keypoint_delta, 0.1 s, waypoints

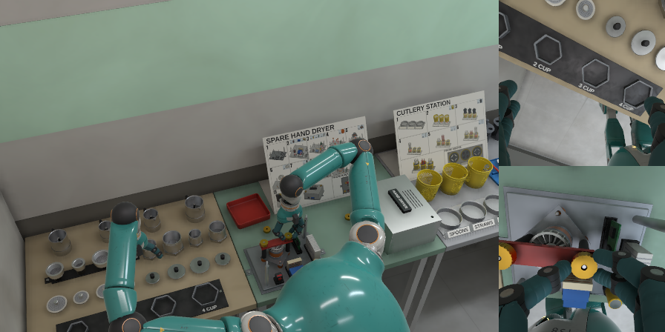R 118 1368 1145, 0 100 1, 88 0 47, 21, tips 0 -19 145, 12 19 146, -12 19 147. L -339 1260 929, 0 100 0, 74 0 68, 126, tips 0 75 145, 12 -74 147, -12 -74 147. Base. Camera 2346, -1 68 74, 100 1 0

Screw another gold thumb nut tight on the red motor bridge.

R500500500514500511488500489t500503500i500497500m500499500 L499500500 B500500500
